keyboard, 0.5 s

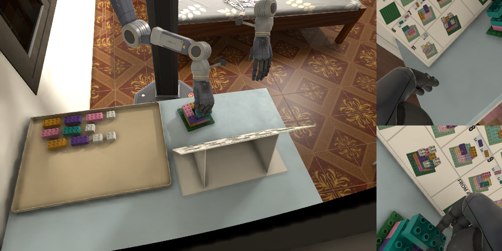R 80 755 567, -20 98 -8, 39 0 -92, 14, tips 15 27 124, 15 67 125, 7 45 63, -11 43 56, -22 42 51. L 310 704 768, 0 100 0, -3 0 100, 96, tips 15 12 123, 21 -106 124, 4 -106 125, -12 -107 122, -28 -104 102. Base. Camera 836, 3 84 55, 100 -4 0

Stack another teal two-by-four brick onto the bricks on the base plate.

R> f9 w1 l1 x14
